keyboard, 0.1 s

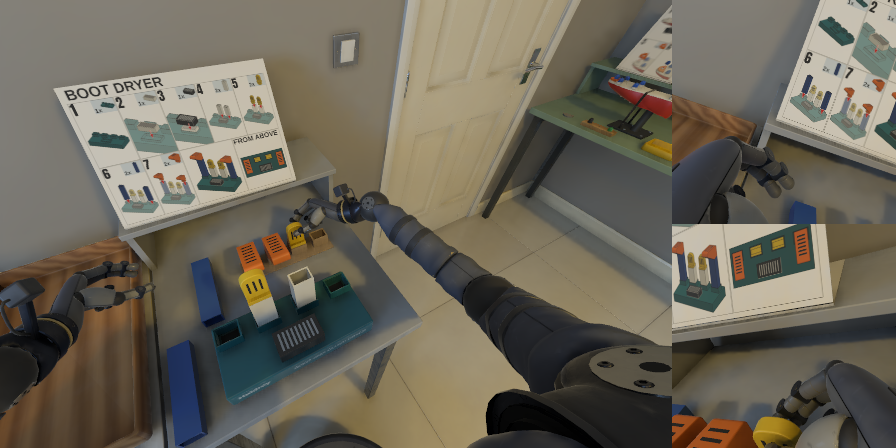R -107 551 504, -73 58 -36, -45 -2 89, 11, tips 16 35 125, 21 61 126, 5 61 125, -10 40 66, -22 39 60. L -370 450 284, 49 57 65, 80 0 -60, 45, tips 15 -17 124, 23 -77 126, 6 -77 125, -10 -40 66, -22 -39 60. Base. Camera 640, 0 73 69, 100 0 0

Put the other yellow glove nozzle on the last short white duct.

R> d1 r2 j1 x11
